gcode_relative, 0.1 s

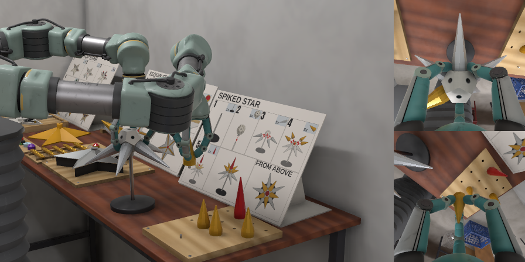R 539 -291 172, 2 4 -100, 8 -100 -4, 18, tips 0 -17 146, 14 8 146, -15 9 146. L 538 -88 160, 1 0 -100, 47 -88 0, 53, tips 0 24 146, 21 -11 146, -49 -27 147. Base. Camera -464 -1342 595, 68 69 -25, 72 -70 0

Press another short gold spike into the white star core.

T1 G91 G1 X-4.4 Y5.2 Z5.2 A3.2 B-1.6 C0.3 S16.4
T1 M100 (thumb) 0.0 1.2 -0.1
T1 M100 (index) -1.2 -1.1 -1.1
T1 M100 (middle) 0.1 -1.0 -0.1
T2 G91 G1 X-0.5 Y-0.3 Z0.2 A0.0 B0.0 C0.0 S55.3
T2 M100 (index) 1.0 -1.0 0.0
T2 M100 (middle) -1.5 0.2 0.0
